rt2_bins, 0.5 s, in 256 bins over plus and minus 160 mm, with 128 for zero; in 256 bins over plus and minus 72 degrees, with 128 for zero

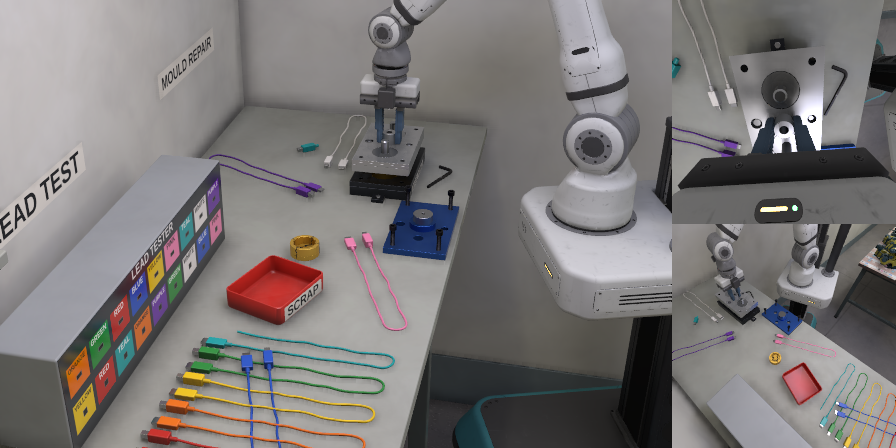R 404 -233 91, 0 0 -100, -94 35 0, 26. Camera 700 1520 881, -9 -87 -49, -99 11 -1

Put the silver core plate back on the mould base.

0 128 128 118 128 128 128 219
